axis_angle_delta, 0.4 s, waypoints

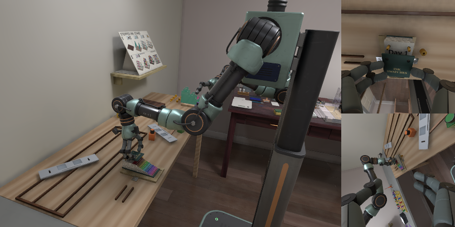R 331 -74 251, 35 79 -50, -30 -41 -86, 67, tips 0 -43 142, 12 41 143, -12 41 143. L 470 308 72, -26 1 -97, 10 -99 -3, 47, tips 0 33 131, 12 -35 132, -12 -28 130. Base. Camera -8 975 615, 40 -83 -39, -89 -45 5

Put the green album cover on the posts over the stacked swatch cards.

right position: 0.0 0.0 0.0; gripper: 6.7; thumb: 0.0 0.0 0.0; index: 0.0 0.0 -0.1; middle: 0.0 0.0 0.0
left position: 0.4 0.1 -0.1; rotation: -0.22 -0.92 0.33 0.2; gripper: 3.3; thumb: 0.0 -0.4 -0.1; index: 0.0 0.7 -0.2; middle: 0.0 0.0 0.0
base: 0.0 0.0 0.0
